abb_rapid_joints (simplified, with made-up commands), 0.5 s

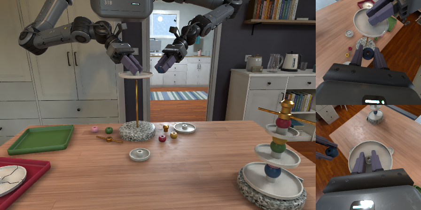R joints 20 32 -52 119 -32 -48 -126, 436 24 1095, 52 57 -64, 74 -67 0, 21. L joints 47 72 -86 129 -17 -12 -123, 374 133 1093, 36 -68 -64, -88 -47 0, 33. Torso joints 786. Base. Camera 1161 -49 1186, -93 20 -30, 21 98 1
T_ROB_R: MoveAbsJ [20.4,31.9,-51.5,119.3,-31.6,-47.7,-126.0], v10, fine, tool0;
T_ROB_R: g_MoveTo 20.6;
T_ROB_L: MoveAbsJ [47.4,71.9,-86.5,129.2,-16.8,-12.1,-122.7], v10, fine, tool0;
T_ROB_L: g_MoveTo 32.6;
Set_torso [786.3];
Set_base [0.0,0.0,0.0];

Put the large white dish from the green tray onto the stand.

T_ROB_R: MoveAbsJ [19.7,32.2,-52.3,118.4,-29.1,-46.8,-128.1], v20, fine, tool0;
T_ROB_R: g_MoveTo 12.0;
T_ROB_L: g_MoveTo 12.0;
Set_base [0.0,0.1,0.0];
